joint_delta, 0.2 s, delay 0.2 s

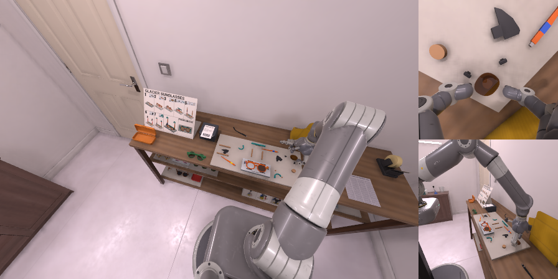R joints 18 55 -5 85 -3 46 -72, 649 -221 36, 3 2 -100, 84 54 3, 47, tips 0 -37 158, 30 124 157, 0 34 160, -30 123 158. Torso joints 857. Base. Camera 11 179 869, 58 18 -80, 30 -96 0

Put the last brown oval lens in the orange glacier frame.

R502515503496504486503501t500500500i500500500m500501500r500502498 B500500500
